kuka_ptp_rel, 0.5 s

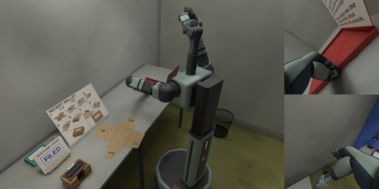R joints 168 -17 -35 77 55 -64 57, 391 -448 608, 49 -36 -79, -62 -79 -2, 81, tips 13 -10 103, 18 89 104, 3 90 105, -11 90 102. L joints 89 15 50 77 -3 -7 -86, 546 -55 20, 10 -25 -96, -35 90 -27, 0, tips 13 -31 104, 17 -41 105, 4 -42 106, -10 -44 103. Torso joints 735. Base. Camera -648 988 1061, 65 -52 -56, -64 -77 -3

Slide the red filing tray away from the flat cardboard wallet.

L: GRIP(3.2)
L: SET_thumb({thumb_x -3.9, thumb_y 20.3, thumb_z 6.5})
L: SET_index({index_x 0.9, index_y -9.8, index_z 3.5})
L: SET_middle({middle_x 0.0, middle_y -7.1, middle_z 2.7})
L: SET_ring({ring_x -0.6, ring_y -4.8, ring_z 1.5})
